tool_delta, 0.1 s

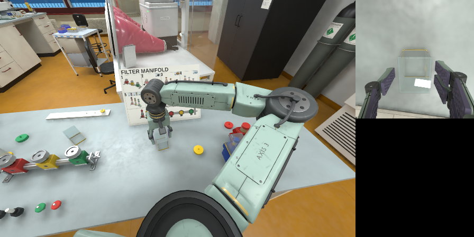R -78 485 352, 0 100 0, -95 0 -32, 69. Base. Head 11 46. Camera 548, 0 72 70, 100 0 0

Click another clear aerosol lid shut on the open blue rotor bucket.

R500500509500500500500 B500500500
